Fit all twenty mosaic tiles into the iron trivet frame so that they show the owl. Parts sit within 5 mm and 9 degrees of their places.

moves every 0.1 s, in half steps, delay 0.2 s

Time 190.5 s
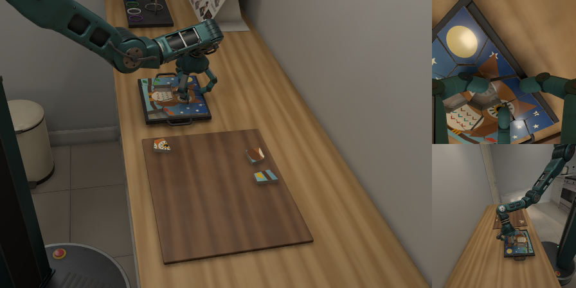C539 R495695554500600500560500420048t500468637i528516637m472516637e455632498

R504484500
R502480501
R500482500
R500486500
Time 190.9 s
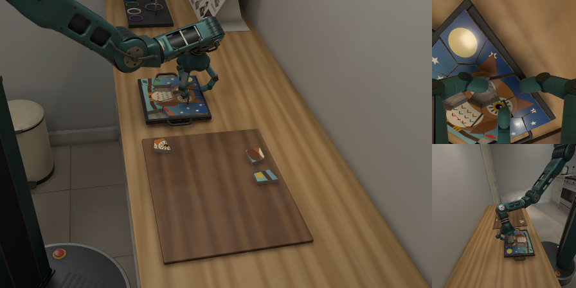C539 R496692554500600500560500420048t500468637i528516637m472516637e456631498

hold
hold
hold
R499492497
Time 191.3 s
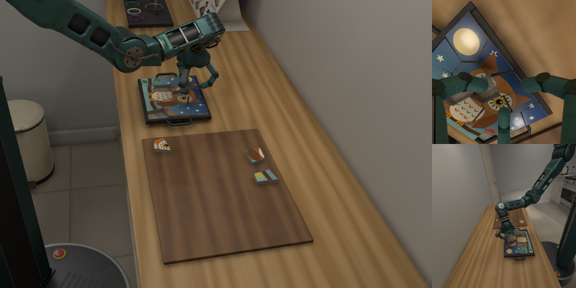C539 R496691554500600500560500420048t500468637i528516637m472516637e456631498

R499484495500504500500
R494486482500510500500
R491492469500518500500t500502500i498499500m502499500
R485494451500530500500i497498499m503498499
R480494436500540500500i498499500m502499500
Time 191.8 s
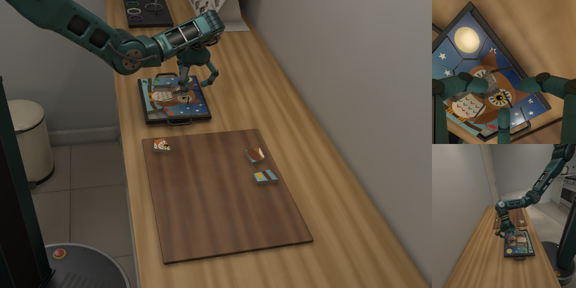C539 R495688552500600500556500417048t500468637i528516637m472516637e453635495

R475494422500550500500t500502499i497498499m503498499
R472494408500558500500t500505497i493496496m507496496
R469496397498568499500t500501500i499499500m501500500
R467500389498574499500t500499501i502501501m498501501
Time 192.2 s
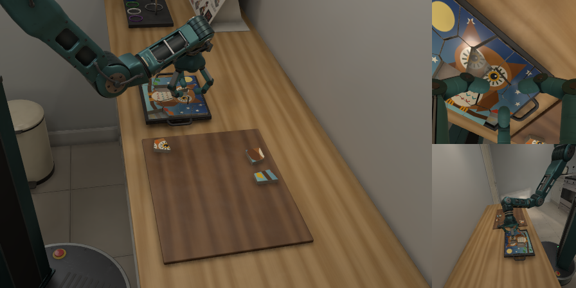C539 R491687537500600500527500404042t500470636i525515636m475514636e442647482

R466504386500578500500
R465506388499580502500
R467510393497578501500
R470512400498576499500
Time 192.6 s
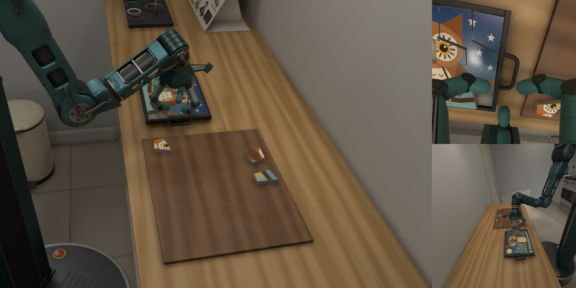C539 R485687514500600501473501404042t500470637i525515636m475515636e424656467

R476514413498566499500
R482514433498552499500
R489518460497532501500
R496520484497514501500
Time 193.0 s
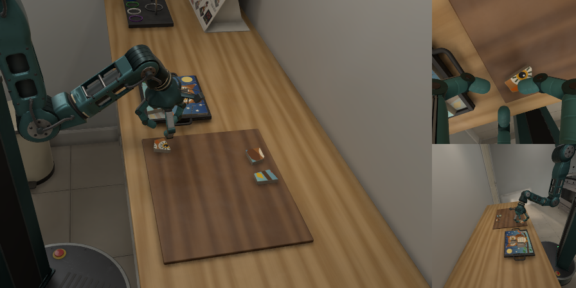C539 R479690494500600501429501430043t500470637i526515636m474515636e408658459

R499516497
R500510500
hold
hold
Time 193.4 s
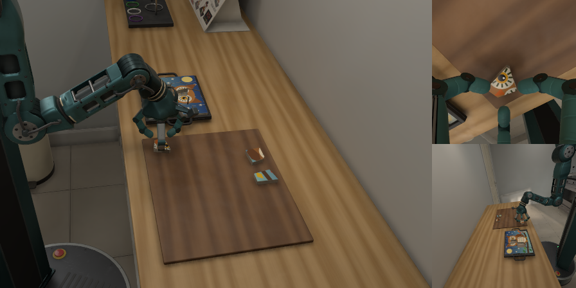C539 R478693490500600500422500438043t500470637i526515636m474515636e405657458

hold
R499510502
R499522502t500501500
R500524500i499499500m501500500
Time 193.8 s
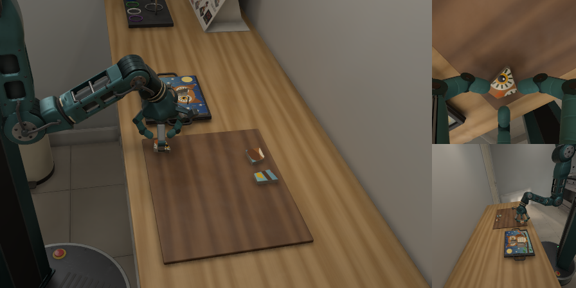C539 R478694490500600500422500437043t500470637i526515636m474515636e405657458

R500518500t500504500i498499500m502499500
R500512500t500505500i496498500m504498500
Rt500505500i496498500m504498500
R500502500i496498500m504498500
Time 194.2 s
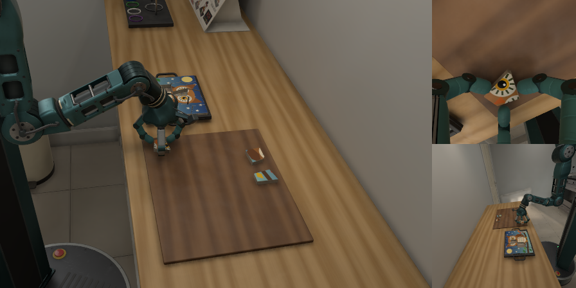C539 R478698490500600500422500437038t500474637i524514636m476514636e404657457

Rt500499500i499500500m501500500
Rt500502498i496497497m505497497
Rt500505496i491495495m509495494
Rt500508495i489494493m511493493
R500490500
R502478501500498500500t500507496
R504464509500492500500
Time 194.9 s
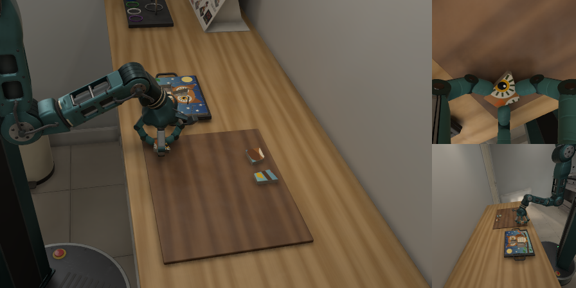C539 R478698490500600500422500437035t500475636i522513636m478513636e404657457

R504454524500482500500i490494494
R509462550502458501500i492495495
R514476577502436501500
R517484595500424500500t500509495i494496497
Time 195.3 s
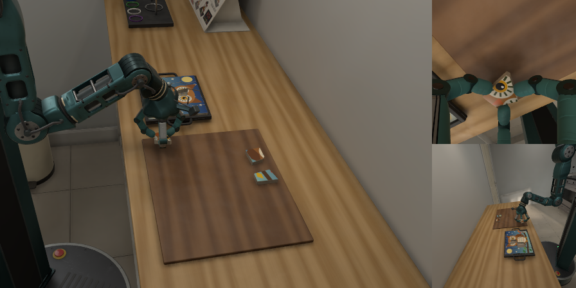C539 R478690494500600500429500430033t500473637i520511635m478513636e410657460

R519486603500420500500
R519490607502418501500
R518494609502418501500m510492493
R518498609502420501500t500510494m510492493
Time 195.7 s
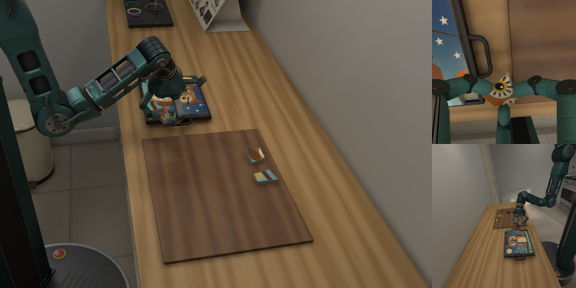C539 R482687514500600499477500403033t500473637i519511635m478513636e426655469

R520502606502422501500i495496497m510492493
R517506599502428501500i495496497m510492493
R516508589503438499500i495496497m510492493
R514508574503450499500i495496497m510491493
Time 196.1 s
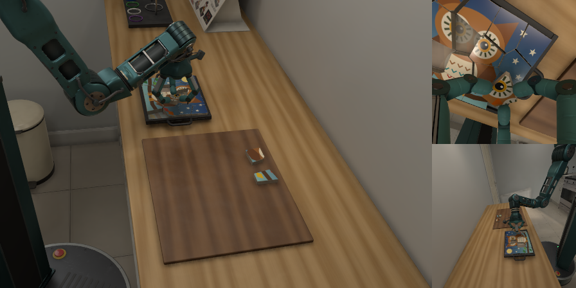C539 R485687534500600499528499404033t500473637i519511635m478513636e438649481

R510508557500460500500i495496497m510491493
R507508539500472500500i495495497m509491493
R504510524501484498500i495495497m509491493
R501512510t500508495i497496498m508491494
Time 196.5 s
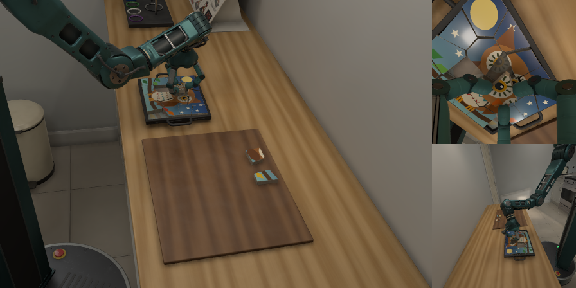C539 R487689551500600499565500424033t500473637i519511635m478513636e450637496

R501510503502498501500t500507495i499498499m506492495
R501508498i499498499m506492495
Ri500498499m506492495
Ri500498499m506492495
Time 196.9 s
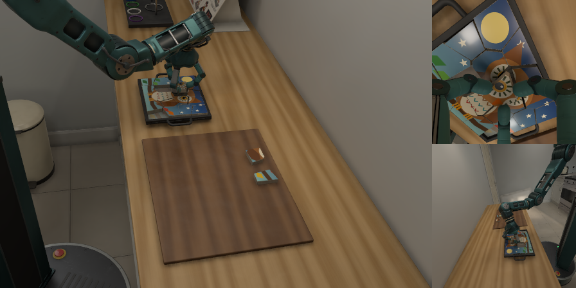C539 R488691554500600500568500427033t500473637i519511635m478513636e451636497

Rt500508496i500498500m506492495
Ri500498500m506492495
Ri500498500m506492495
R500502500i500498500m506492495
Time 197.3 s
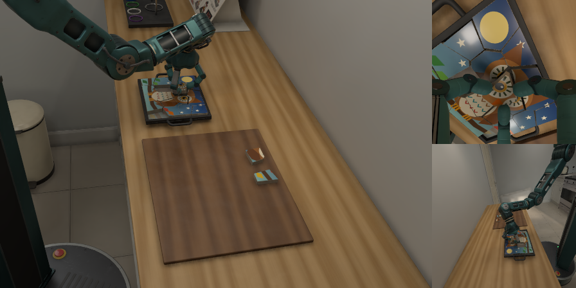C539 R488692554500600500568500427033t500473636i520511635m478513636e451636497

R503504502500498504500i500498500m506492495
R505504503499496509500t500508495i500498500m506492495
R506506501500498507500i500497499m506492495
R502510501i500497499m506492495
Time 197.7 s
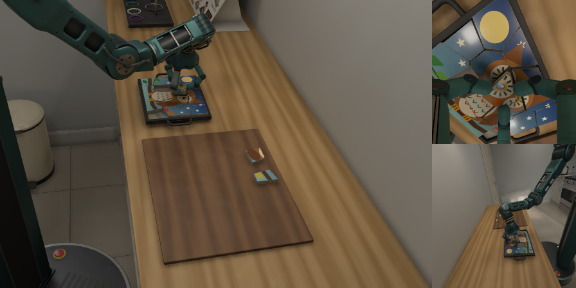C539 R488692554498600500569501427034t500473636i520512636m478513636e451635497

R500512500i500497499m506492495
R500510500500502500500i500497499m506492495
R500506500500504500500i500497499m506492495
R501504498500504500500t500506497i500498500m505494497
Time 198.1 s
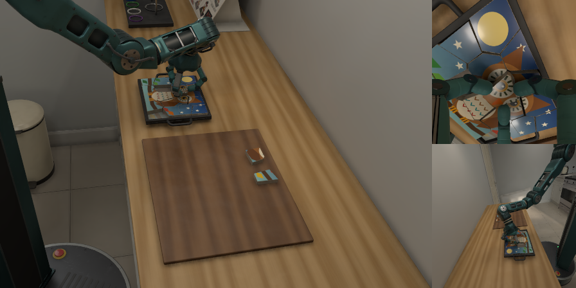C539 R488694554495600500569503428034t500474636i520512636m478513636e454633498

Rt500502499i500499500m502498499
R500502500t500499500i501500500m499500500
Rt500498500i501501500m499501500
Rt500497500i502501500m498501500
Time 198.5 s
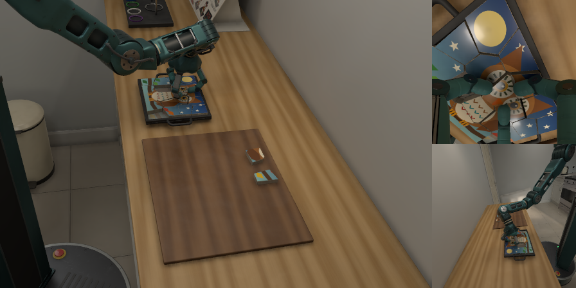C539 R489695554495600500568503426034t500474636i520512636m478513636e453633498

Rt500497500i504502500m497502500
Rt500497500i505503500
Rt500499500m498501500
hold
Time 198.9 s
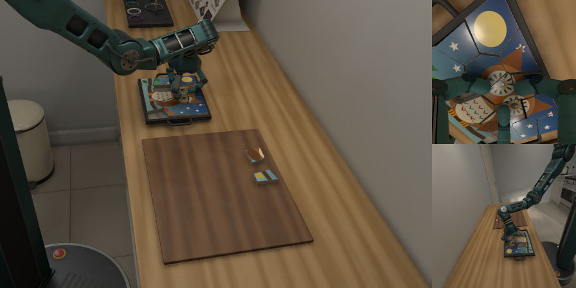C539 R488695554495600500568503426038t500471636i522513636m476514636e453633498

hold
R500488500
R502476497500502500500
R512470479500512500500
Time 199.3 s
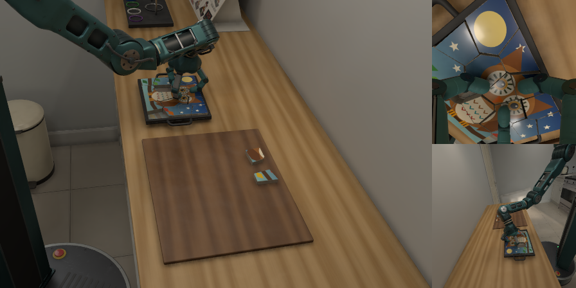C539 R488695554495600500568503426043t500470636i526515636m474515636e453633498

R525472459497526501500t500499500i501501500m499501500
R542478432497542501500
R556484412498554499500
R563490400497564498500
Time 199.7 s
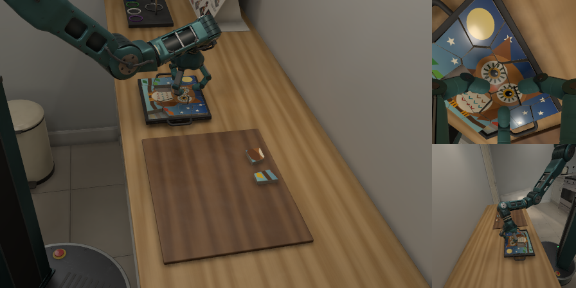C539 R492689548495600500558503418044t500469636i526515636m474515637e453637492

R567492398497566498500
R566494395497568498500
R567496393497568498500
R569498394497568498500
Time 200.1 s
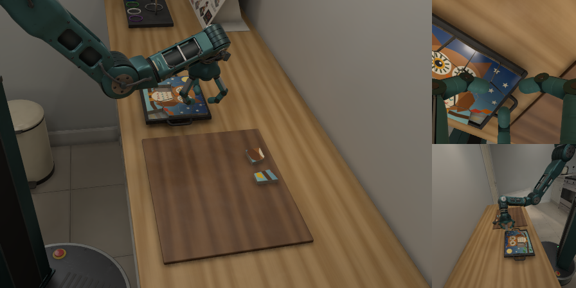C539 R506687527496600500515501401046t500469636i527516636m473515637e453642480

R569500394497568498500
R569502394498568496500
R569502394498566496500
R567506393497566498500
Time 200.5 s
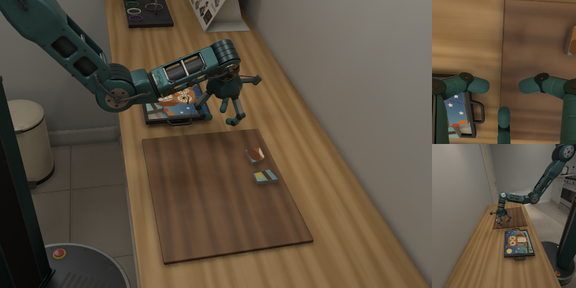C539 R521687505497600500465499406046t500469636i527516636m473515637e455643470

R568506396497564498500
R567510398499562497500
R565510401499560497500
R554512416498550496500
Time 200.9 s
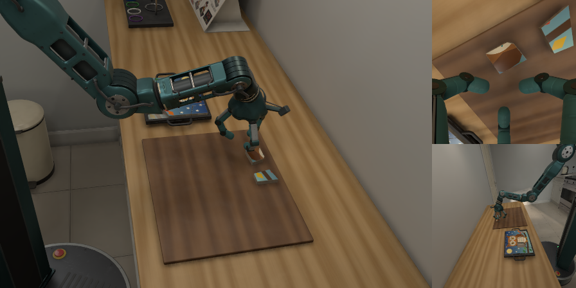C539 R536688483498600500425499434046t500469636i527516636m473515637e460640463

R543512433497538498500
R527516460498524499500
R512518484
R502516497
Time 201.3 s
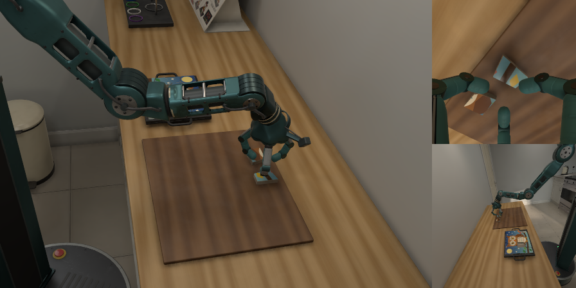C539 R546690468499600500408500460046t500469636i527516636m473515637e464637460

R500508500498500499500
hold
R499502502
hold
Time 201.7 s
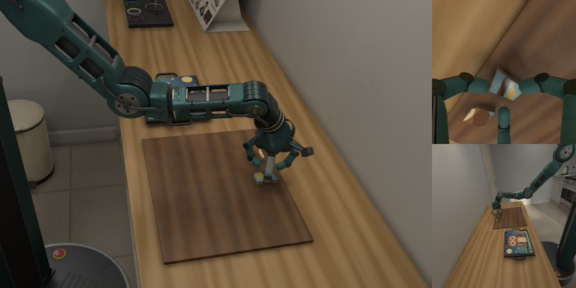C539 R548693465500600500406500465046t500469636i527516636m473515637e465636459

hold
R497510501
R497520501t500501500i499499500m501499500
R498522499i497499499m503498499
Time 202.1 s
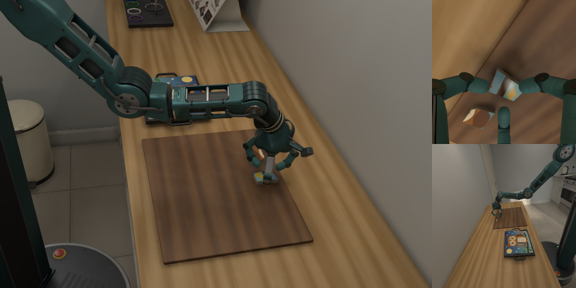C539 R547694465500600500407500464046t500469636i527516636m473515637e465636459

R500518500i499499500m502499500
R502512501t500505500i496498500m504498500
R502506501t500505500m504498500
R500502500t500505500i496498500m504498500
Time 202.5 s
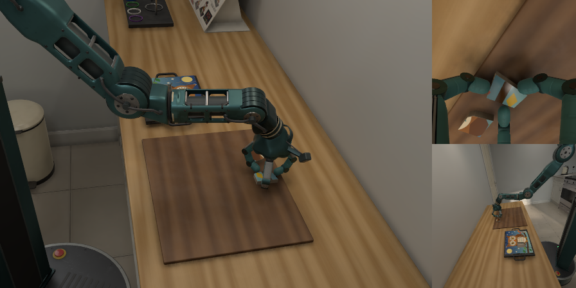C539 R547698466500600500407500465041t500471636i525515636m476514636e465636459

Rt500499500i500500501m501500500
Rt500501499i496498498m504498498
Rt500505497i492495495m508495495
Rt500508496i488493493m511493493
hold
R500494500
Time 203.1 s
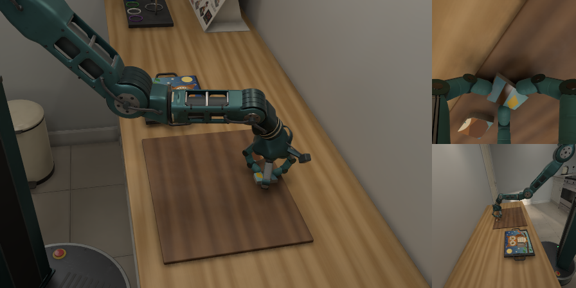C539 R547698466500600500407500464036t500474636i524514636m477513636e465636459

R500484500
R501468503497494498500t500506497
R498454508488486497500
R494450517474468496500
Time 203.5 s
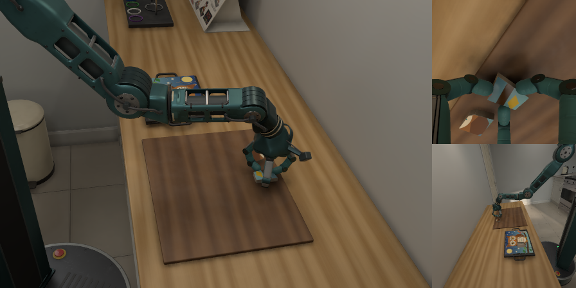C539 R547695466500600499407500463036t500475635i523513636m477513637e465636459

R491458530458446496500
R487468541445428497500
R484474546441416501500
R482476545441412504500
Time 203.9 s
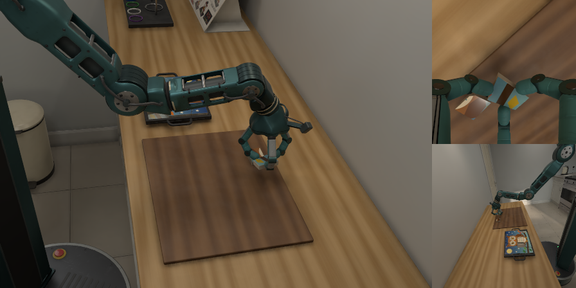C539 R546686470509596473426488434036t500475635i523513636m477513637e462638466

R479478543445410506500
R475482541449408507500i488494493m513493492
R473486540453406509500
R471488541457404509500
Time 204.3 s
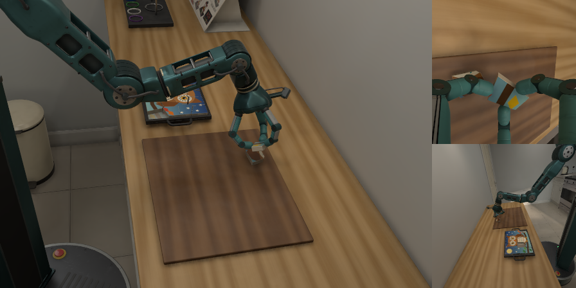C539 R542682478530582451472458414036t500475635i523513636m477513637e459640473

R469490540460402508500
R466494540463400508500
R467496539465400507500
R466496538468398506500
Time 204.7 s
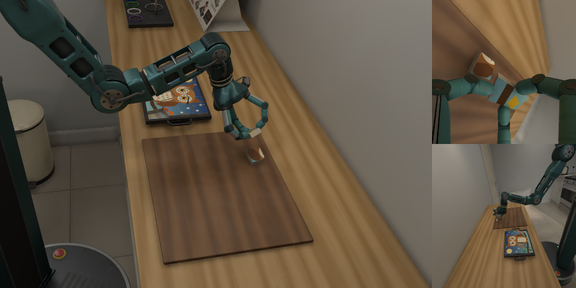C539 R536679487560569460532433433036t500475635i523514636m477513637e450645475

R464496537471398506500
R461498537475398503500
R459500536477398500500
R459500536478398498500
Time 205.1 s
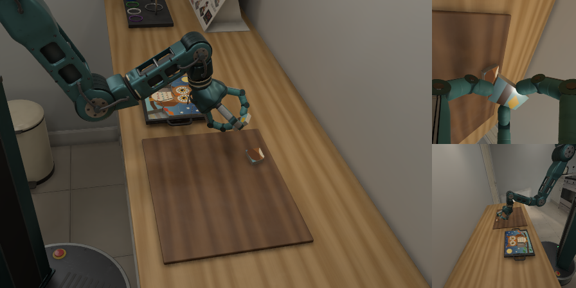C539 R528678497575566502566425496036t500475635i523514636m477513637e439651472

R458500535478398494500
R458500535479398492500t500505498i488494493m513494492
R454502533478396489500i488494493m513494492
R453502535478396487500i487494493m513494492
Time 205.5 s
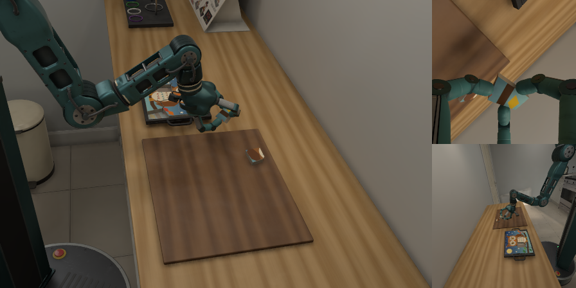C539 R520678504563567539549426546036t500475635i523514636m477513637e435652469

R450502535477396484500i487495493m513494492
R449504534476398481500i487495493m513494492
R447506533474400477500i487495493m513494492
R445508532473400474500t500504498i487495493m513494492
